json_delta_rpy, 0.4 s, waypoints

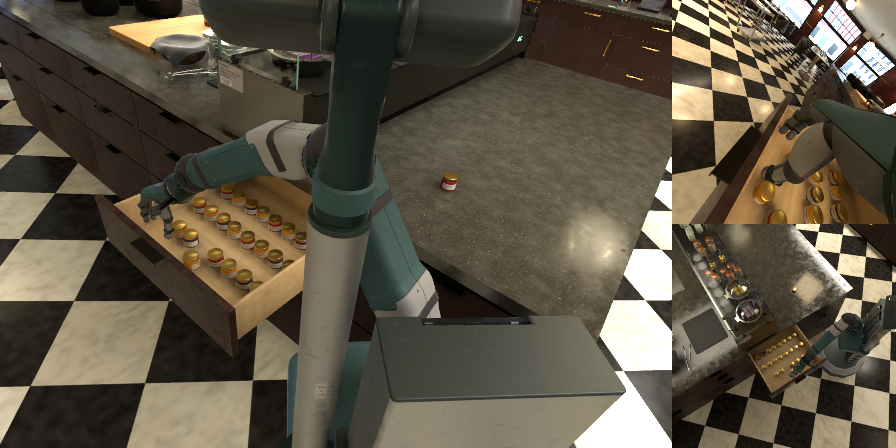R 450 506 184, 2 13 -99, 70 71 10, 58, tips 15 10 124, 21 83 126, 4 83 125. Camera -324 219 830, 77 -13 -63, -8 -99 10

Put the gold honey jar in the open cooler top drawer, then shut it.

{"arm": {"position": {"x": -59.0, "y": 51.7, "z": -0.5}, "rotation": {"roll": -9.3, "pitch": -9.2, "yaw": 22.5}, "thumb": {"thumb_x": -0.1, "thumb_y": -0.1, "thumb_z": 0.0}, "index": {"index_x": 0.0, "index_y": 0.8, "index_z": -0.1}, "middle": {"middle_x": 0.1, "middle_y": 0.0, "middle_z": -0.1}}}
